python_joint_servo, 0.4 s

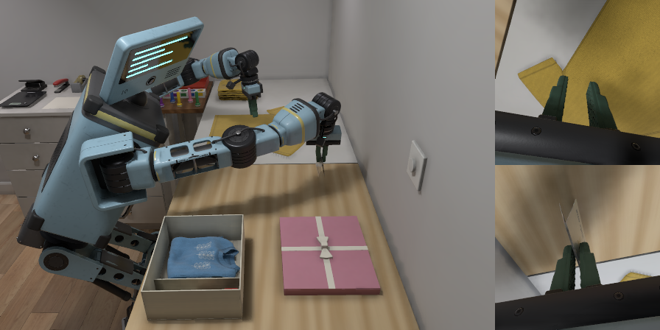R joints 128 9 -74 29 86 -94 -51, 726 -165 890, 6 19 -98, -95 31 0, 8. L joints 134 35 -81 86 -83 98 -127, 590 182 940, 7 -10 -99, 0 99 -10, 26. Torso joints 278. Base. Camera 179 -1295 1581, 21 84 -50, 96 -27 -4
right.servo_j([2.241, 0.157, -1.283, 0.505, 1.496, -1.643, -0.897])
right.gripper.move(0.008)
left.servo_j([2.341, 0.608, -1.408, 1.493, -1.449, 1.713, -2.221])
left.gripper.move(0.026)
torso.move(0.278)
base.move(0.000, 0.000, 0.000)

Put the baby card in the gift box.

right.servo_j([2.258, 0.232, -1.261, 0.634, 1.503, -1.693, -0.837])
right.gripper.move(0.006)
base.move(0.000, 0.000, -0.001)
